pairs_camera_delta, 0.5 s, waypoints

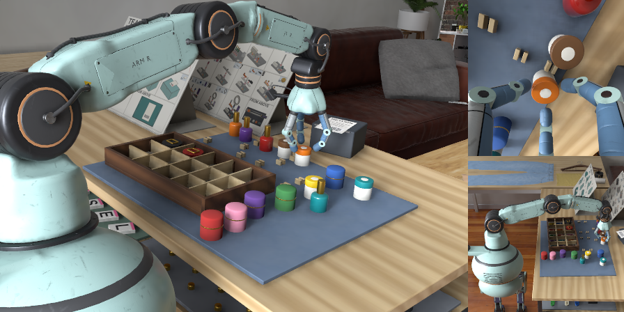R 172 -31 1384, 0 91 42, 81 -24 54, 46, tips 0 -31 146, 27 15 146, -27 16 146. Base. Camera 518, 6 -93 -36

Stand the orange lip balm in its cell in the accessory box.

position x=+0 y=+8 z=+3 grip=-26 thumb thumb_x=+0 thumb_y=+12 thumb_z=-3 index index_x=-12 index_y=-7 index_z=-4 middle middle_x=+13 middle_y=-8 middle_z=-4 | base forward=+0 left=+0 turn_left=+0.0
